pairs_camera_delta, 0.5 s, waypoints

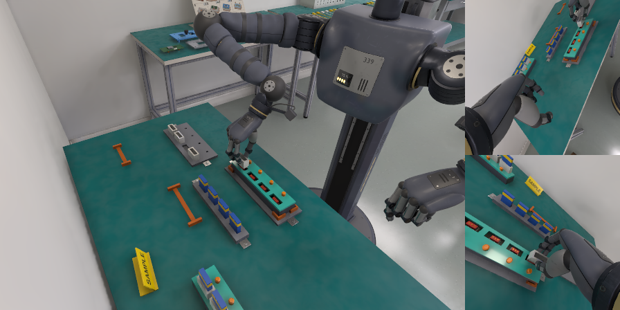R 29 5 877, -3 77 64, -83 33 -44, 14, tips 15 32 124, 24 61 125, 6 62 125, -10 43 56, -22 42 50. L 351 123 581, 0 77 64, 100 1 -2, 27, tips 15 -18 124, 15 -76 125, 7 -43 74, -10 -40 66, -21 -39 59. Base. Camera 646, 1 -77 -64

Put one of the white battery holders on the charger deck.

R: position x=+2 y=+1 z=+0 rotation rx=+0.0 ry=+0.0 rz=-0.1 grip=-14 thumb thumb_x=+4 thumb_y=+29 thumb_z=-13 index index_x=-3 index_y=-15 index_z=-6 middle middle_x=-1 middle_y=-13 middle_z=-6 ring ring_x=+0 ring_y=+0 ring_z=+0 little little_x=+0 little_y=+0 little_z=+0 | L: position x=+0 y=-1 z=+0 grip=+1 thumb thumb_x=+0 thumb_y=+0 thumb_z=+0 index index_x=+0 index_y=+0 index_z=+0 middle middle_x=+0 middle_y=+0 middle_z=+0 ring ring_x=+0 ring_y=+0 ring_z=+0 little little_x=+0 little_y=+0 little_z=+0 | base forward=+0 left=+0 turn_left=+0.0
